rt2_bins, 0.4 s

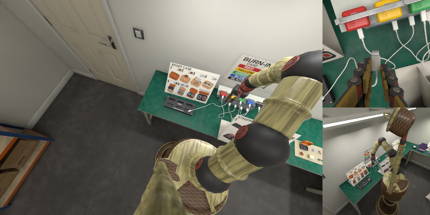R 598 -153 209, 4 -1 -100, -22 -98 0, 15. Base. Camera 32 209 1094, 33 13 -93, 35 -94 0

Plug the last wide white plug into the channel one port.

0 146 109 52 132 136 164 255 128 128 128
